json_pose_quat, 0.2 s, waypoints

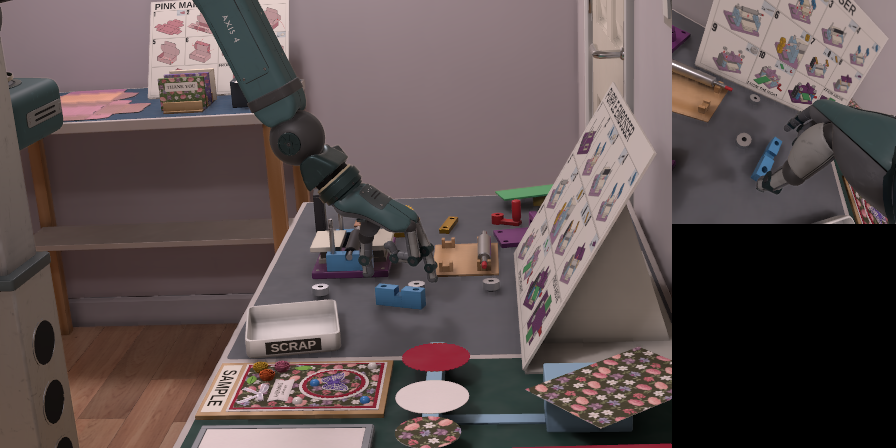R 37 -617 53, 15 -7 -99, -27 -96 2, 57, tips 15 -2 124, 15 96 126, 6 44 74. Base. Camera -1424 -861 591, 93 21 -30, 20 -98 -8
{"arm": {"position": [0.037, -0.617, 0.053], "rotation": [0.023, 0.987, -0.136, 0.077], "gripper": 0.057, "thumb": [0.015, -0.002, 0.124], "index": [0.015, 0.096, 0.126], "middle": [0.006, 0.044, 0.074]}, "base": [0.000, 0.000, 0.000]}

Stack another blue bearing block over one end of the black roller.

{"arm": {"position": [0.039, -0.617, 0.029], "rotation": [0.021, 0.988, -0.135, 0.075], "thumb": [0.015, -0.001, 0.124]}, "base": [-0.001, 0.000, 0.000]}
